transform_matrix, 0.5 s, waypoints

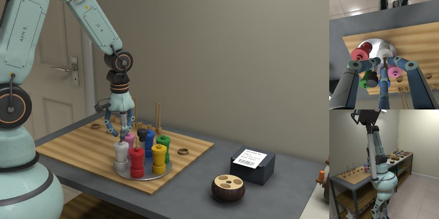R 315 -134 150, 2 1 -100, 61 79 2, 19, tips 0 -18 146, 15 9 146, -15 9 146. Base. Camera -617 -914 683, 79 51 -35, 55 -84 1
matrix: -0.789 0.615 0.017 0.315 0.615 0.788 0.011 -0.134 -0.006 0.019 -1.000 0.150; gripper: 0.019; thumb: 0.000 -0.018 0.146; index: 0.015 0.009 0.146; middle: -0.015 0.009 0.146
base: 0.000 0.000 0.000

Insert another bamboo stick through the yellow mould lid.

matrix: -0.791 0.612 0.007 0.317 0.612 0.791 0.001 -0.133 -0.005 0.005 -1.000 0.173; gripper: 0.022; thumb: 0.000 -0.019 0.146; index: 0.017 0.010 0.146; middle: -0.017 0.009 0.146
base: -0.001 0.000 0.000
